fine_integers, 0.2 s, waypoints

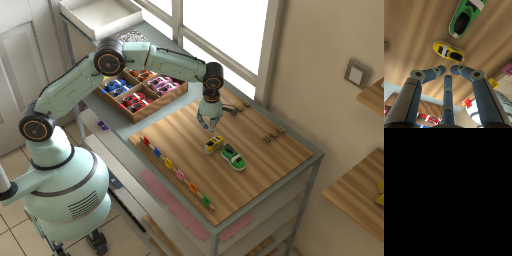R -387 -512 931, 2 -1 -100, 1 100 -1, 12, tips 0 -14 147, 12 7 146, -12 7 147. Base. Camera -1265 309 2144, 54 -45 -71, -63 -77 1
-38698,-51157,93068,119,31214,-175,1218,0,-1422,14694,1245,699,14632,-1183,704,14654,0,0,0

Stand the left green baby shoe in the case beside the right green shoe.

-44044,-51070,92938,1135,31268,-88,1184,0,-1387,14648,1259,696,14629,-1223,650,14672,-9,2,0
